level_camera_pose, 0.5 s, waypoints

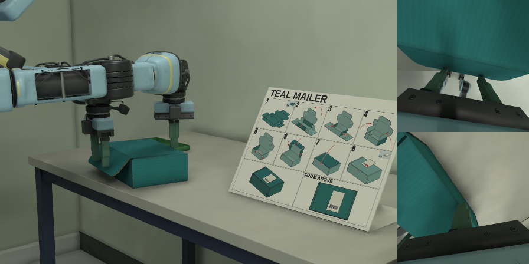R -72 364 1773, 0 100 0, 99 0 15, 0. L -275 395 1705, 1 100 1, 47 0 -88, 70. Base. Camera 1235, 0 18 98, 100 1 0
R482591693500600500599500515000 L431599676501600501547500412070 B500500500

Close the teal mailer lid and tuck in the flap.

R482592693499600499599501514000 L431608676501600500547499412070
